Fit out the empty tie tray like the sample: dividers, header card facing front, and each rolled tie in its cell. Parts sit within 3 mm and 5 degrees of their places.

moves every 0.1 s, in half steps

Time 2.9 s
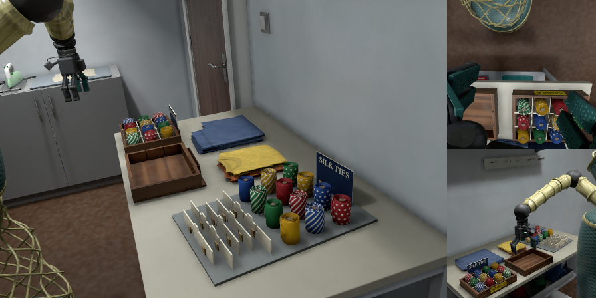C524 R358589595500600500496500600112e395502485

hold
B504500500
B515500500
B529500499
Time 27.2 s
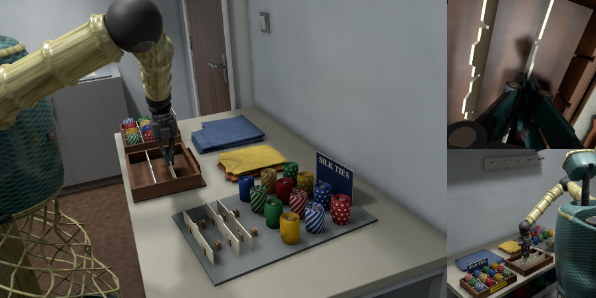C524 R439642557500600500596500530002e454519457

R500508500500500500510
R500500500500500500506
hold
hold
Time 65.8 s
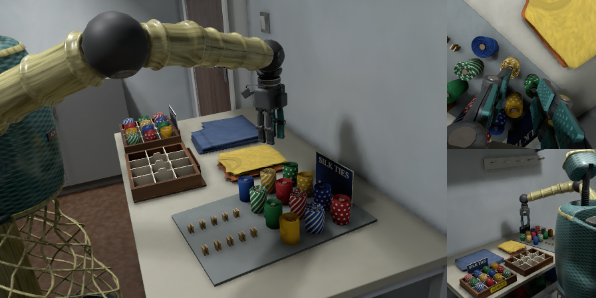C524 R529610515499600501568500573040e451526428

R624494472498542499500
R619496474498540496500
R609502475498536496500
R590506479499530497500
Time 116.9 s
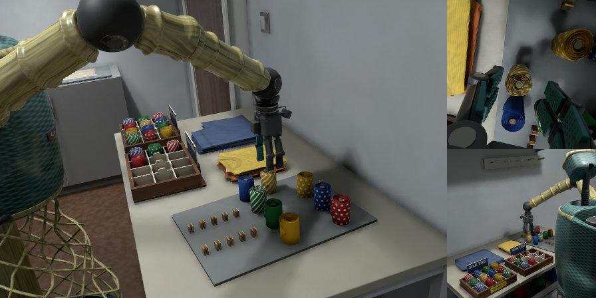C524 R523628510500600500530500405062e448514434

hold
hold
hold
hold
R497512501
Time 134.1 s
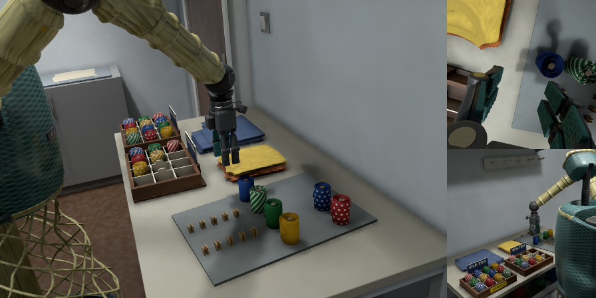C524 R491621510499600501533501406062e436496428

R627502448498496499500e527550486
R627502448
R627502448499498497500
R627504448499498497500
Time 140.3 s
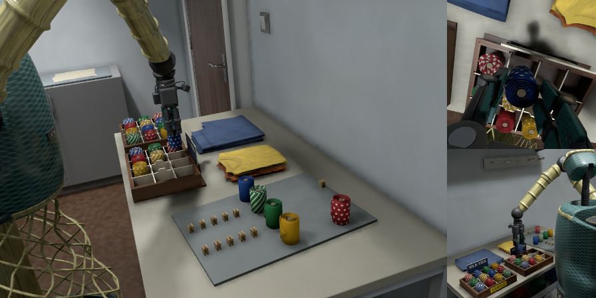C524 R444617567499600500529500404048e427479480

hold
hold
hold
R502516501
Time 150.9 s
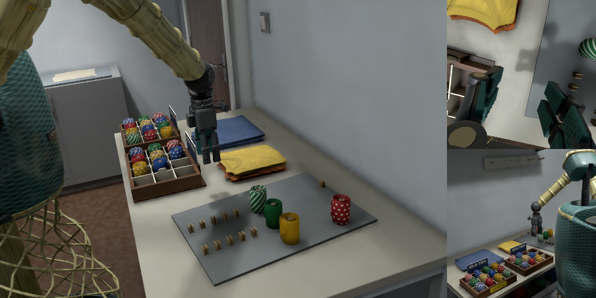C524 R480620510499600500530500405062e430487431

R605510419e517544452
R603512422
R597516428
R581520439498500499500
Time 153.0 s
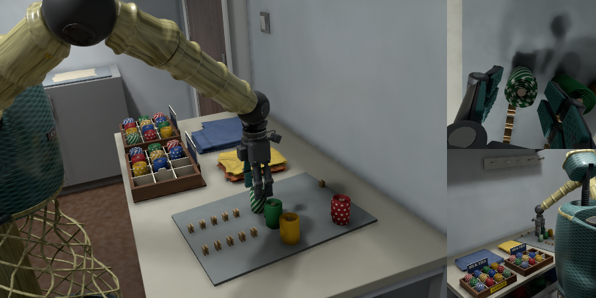C524 R512637486500600500530500405062e441509420

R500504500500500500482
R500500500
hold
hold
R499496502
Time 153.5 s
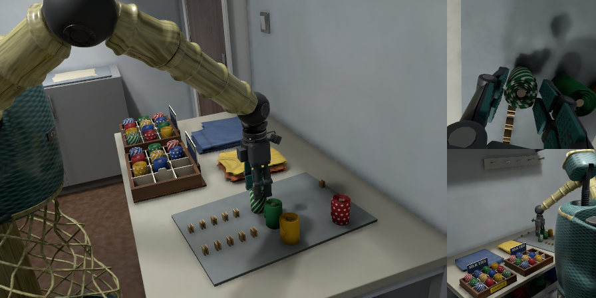C524 R512637486500600500530500405048e441509420

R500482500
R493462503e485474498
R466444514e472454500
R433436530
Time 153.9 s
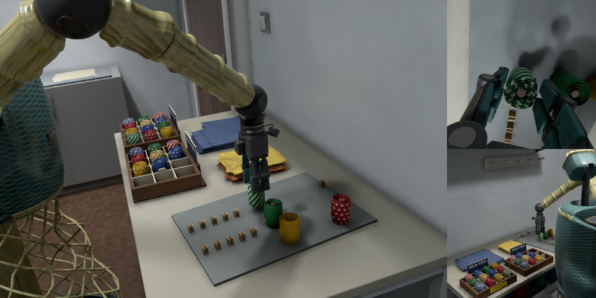C524 R509630487500600500530500405048e438504419

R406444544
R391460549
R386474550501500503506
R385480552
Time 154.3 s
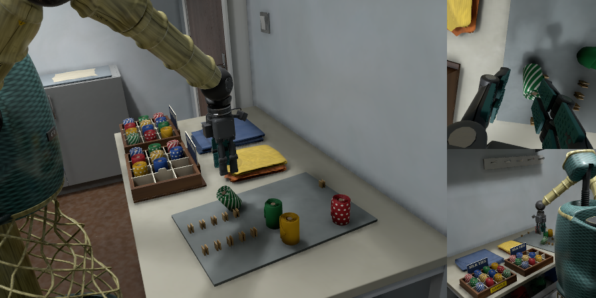C524 R490621495501600500530499405044e429490421

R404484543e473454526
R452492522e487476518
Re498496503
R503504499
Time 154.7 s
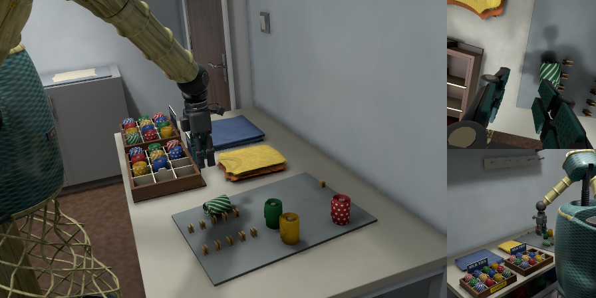C524 R475619502500600500530500405044e425484425

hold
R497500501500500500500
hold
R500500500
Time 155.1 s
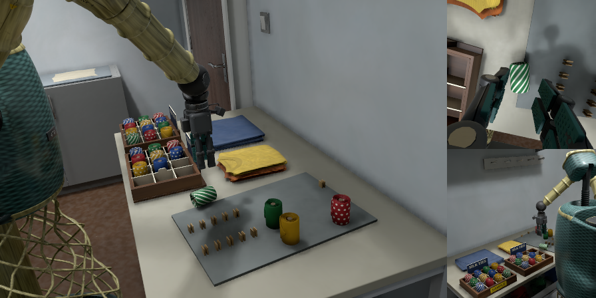C524 R475619502500600500530500405044e426484425

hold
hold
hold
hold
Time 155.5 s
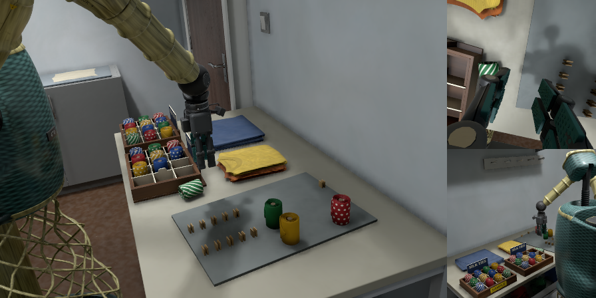C524 R475619502500600500530500405044e426484425

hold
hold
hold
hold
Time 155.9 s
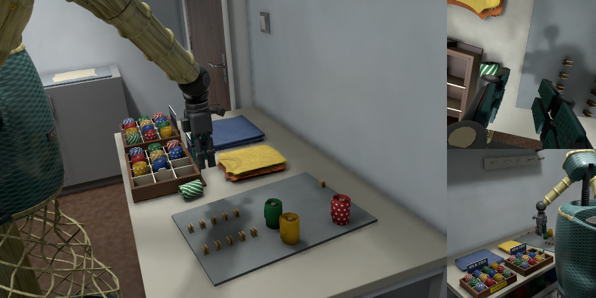C524 R475619502500600500530500405044e426484425

hold
hold
R496502502500506500540
R494504506500516500540
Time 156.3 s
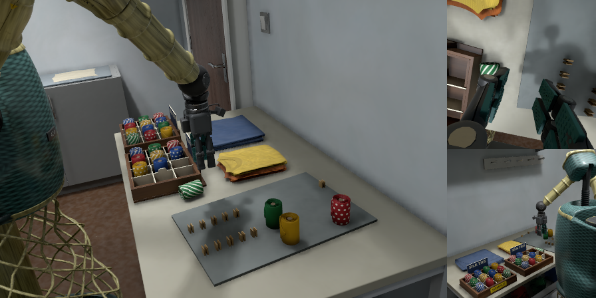C524 R474619502500600500527500404054e426484425

R489508510500528500540
R487510513500538500525
R485512514500544500500
R483512516500546500500
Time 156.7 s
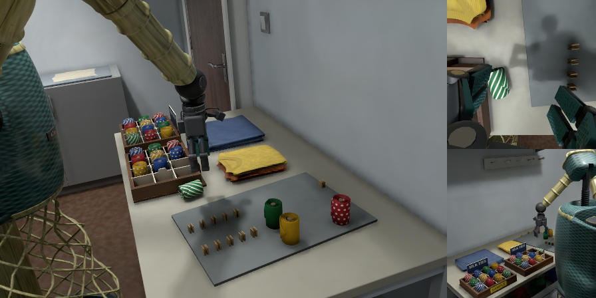C524 R472621504499600500502500400090e425481432

R483512516500546500500
R482514515500546500500
R483512513500544500500e490476559
R483512516501544498500e489476561
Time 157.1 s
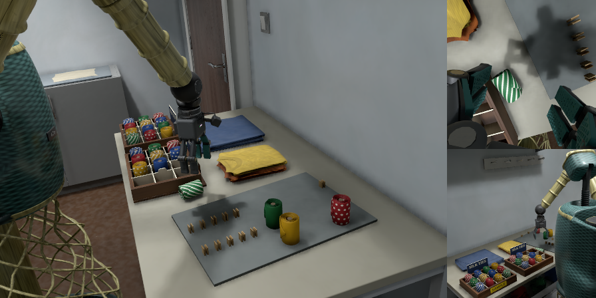C524 R468625508500600500465500406090e424476443

R483512516498546499500
R483512516500546500500
R485512514500546500500
R483512513500544500500
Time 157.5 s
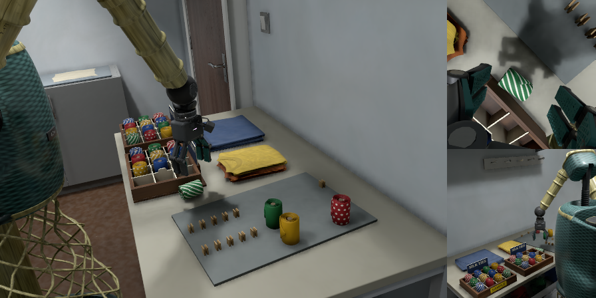C524 R465627511500600500435500424090e422473455

R483512513500544500500
R485514514500542500500e499500529
R488520512500534500500e507506523
R490528508500524500500e510510530
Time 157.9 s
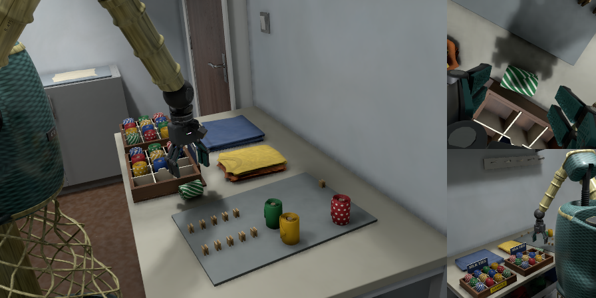C524 R462631513500600500417500444090e421472463

R494530506500514500500
R495528504500506500500
R500518500
R499510497
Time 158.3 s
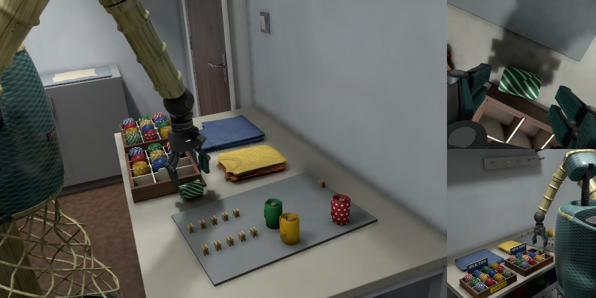C524 R461636514500600500414500450090e424475468

hold
R499500502
hold
hold
hold
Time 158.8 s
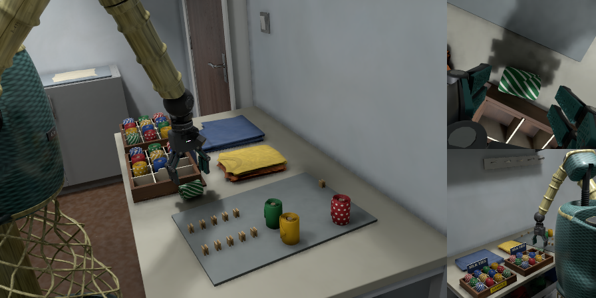C524 R461637514500600500414500449090e424475468

R499518502
R499536502
R499548502
R500548500
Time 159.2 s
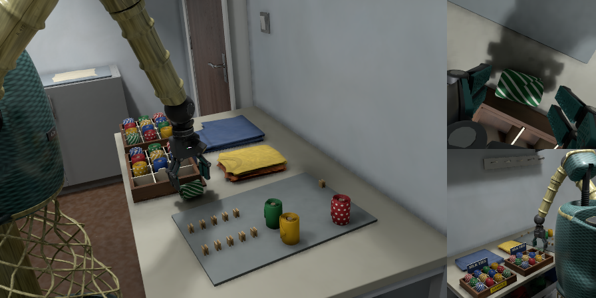C524 R461643514500600500414500449090e427479472

R498542499
R500530500
R499518502
R499508502
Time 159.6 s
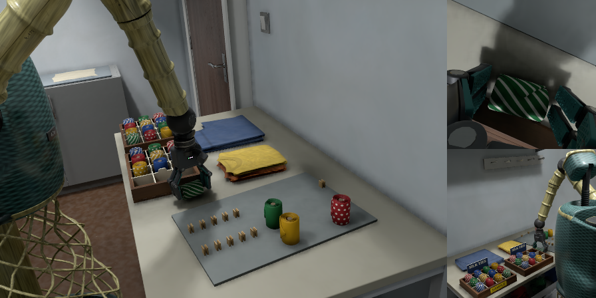C524 R461650514500600500414500449090e431483476

R500502500
hold
R500500500500500500474
hold
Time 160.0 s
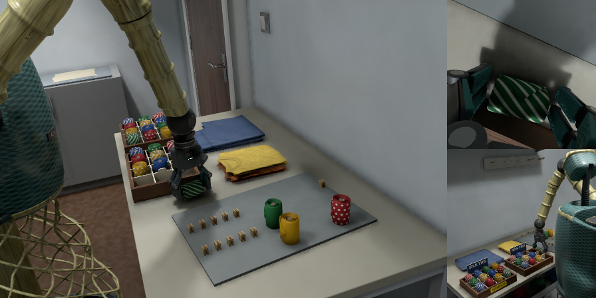C524 R461651514500600500414500449086e431483476

hold
hold
hold
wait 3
R504486489
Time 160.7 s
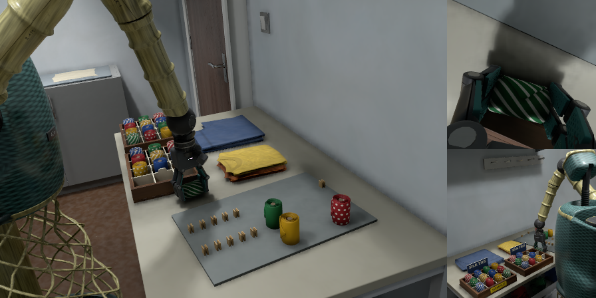C524 R461651514500600500414500449069e431483476

R506472478500498500500
R504470474500490500500
R500480477500480500500
R497490486500472500500
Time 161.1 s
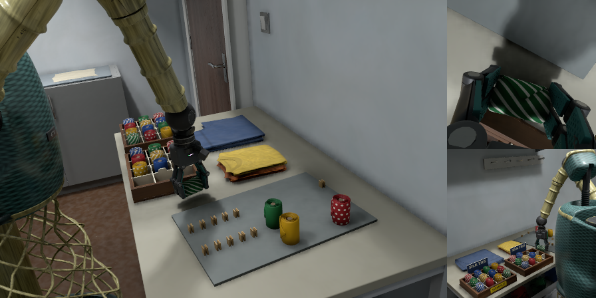C524 R462645509500600500419500441069e429480468

R492496493500468500500
R491498495500468500500
R491498495500470500500
R491500495500470500500
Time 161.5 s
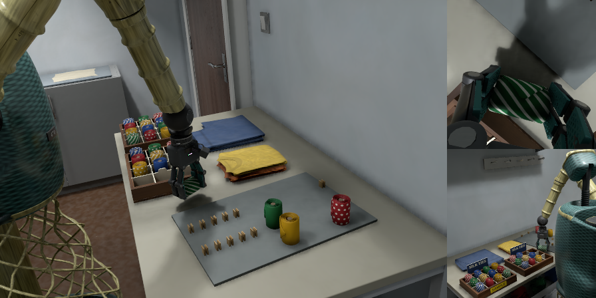C524 R460645508500600500435500424069e430481462

R493500496500470500500e502502485
R492500498500470500500
R490498497500468500500
R491498495500468500500
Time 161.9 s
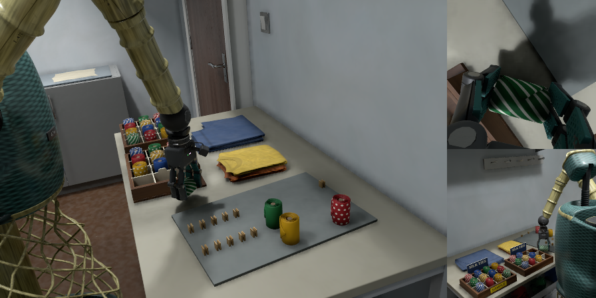C524 R458645507500600500455500411069e430481459

R491500495500470500500
R491500495500470500500
R491500495500470500500
R493498496499470502500
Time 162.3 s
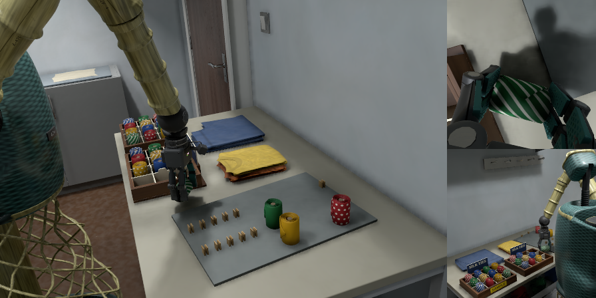C524 R457645506500600500474500404069e431482453

R493498496499468502500
R491498495500468500500
R490500497500470500500
R490500497500470500500
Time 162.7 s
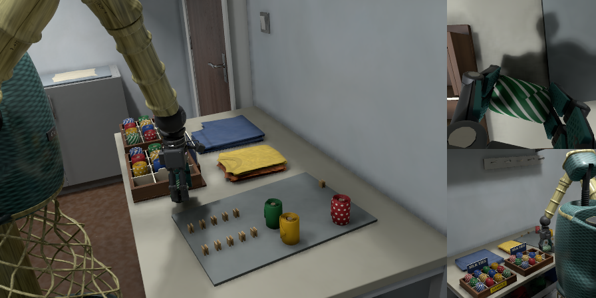C524 R455645505500600500500500400069e432484448

R491500495500470500500
R493498496500468500500
R493500496500470500500
R493508496500472500500
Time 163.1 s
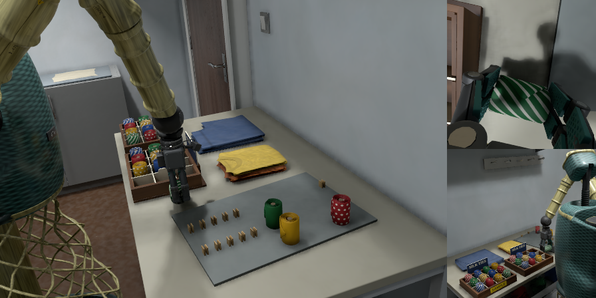C524 R454644504500600500520500402069e432486443

R493518496500476500500e510510503
R494524499500486500500e511510516
R497524501
R499518502
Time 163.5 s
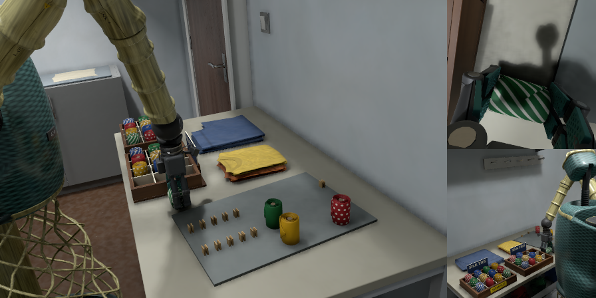C524 R453649503500600500531500405069e435488445

R500510500500500500500
hold
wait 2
R500500500
R500502500500500500520
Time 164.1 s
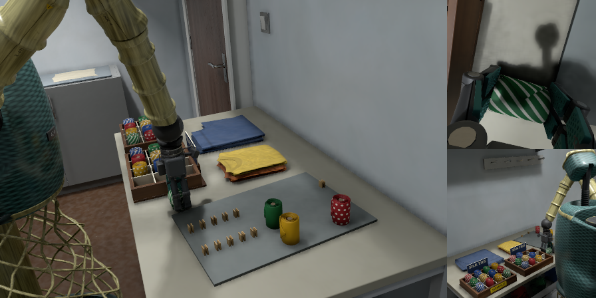C524 R453650503500600500531500405069e435489446

hold
hold
hold
hold
hold
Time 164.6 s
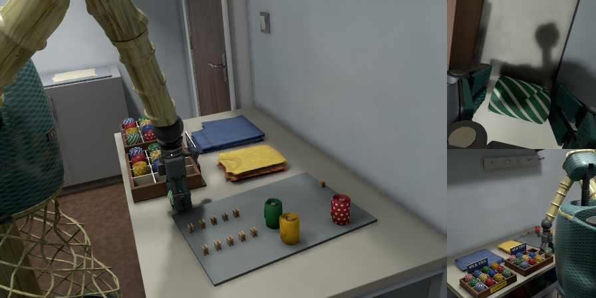C524 R453651503500600500531500405090e436489446

R499480502
R500456500
R499430497502508501500
R500422496506518501490
